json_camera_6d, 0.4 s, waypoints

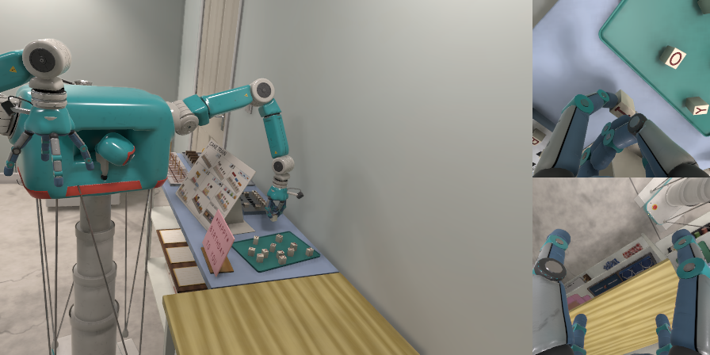R -432 -20 804, -15 93 34, 80 -8 59, 126, tips 0 -73 123, 72 0 123, 0 72 123, -72 0 123. L 33 151 1617, -15 93 33, 53 36 -77, 0, tips 0 -24 80, 14 0 123, 0 5 96, -16 0 124. Base. Camera 759, 15 -93 -34
{"right": {"position": [-0.432, -0.020, 0.804], "rotation": [-0.578, -0.361, 0.732, 0.802, -0.083, 0.592], "gripper": 0.126, "thumb": [0.000, -0.073, 0.123], "index": [0.072, 0.000, 0.123], "middle": [0.000, 0.072, 0.123], "ring": [-0.072, 0.000, 0.123]}, "left": {"position": [0.033, 0.151, 1.617], "rotation": [0.832, -0.057, 0.552, 0.533, 0.357, -0.767], "gripper": 0.000, "thumb": [0.000, -0.024, 0.080], "index": [0.014, 0.000, 0.123], "middle": [0.000, 0.005, 0.096], "ring": [-0.016, 0.000, 0.124]}, "base": [0.000, 0.000, 0.000]}

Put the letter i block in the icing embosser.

{"right": {"position": [-0.432, -0.020, 0.804], "rotation": [-0.578, -0.361, 0.732, 0.802, -0.083, 0.592], "gripper": 0.126, "thumb": [0.000, -0.073, 0.123], "index": [0.072, 0.000, 0.123], "middle": [0.000, 0.072, 0.123], "ring": [-0.072, 0.000, 0.123]}, "left": {"position": [-0.007, 0.107, 1.720], "rotation": [0.875, -0.029, 0.483, 0.460, 0.362, -0.811], "gripper": 0.000, "thumb": [0.000, -0.024, 0.084], "index": [0.000, 0.000, 0.116], "middle": [0.000, 0.012, 0.085], "ring": [-0.003, 0.000, 0.118]}, "base": [0.000, 0.000, 0.000]}
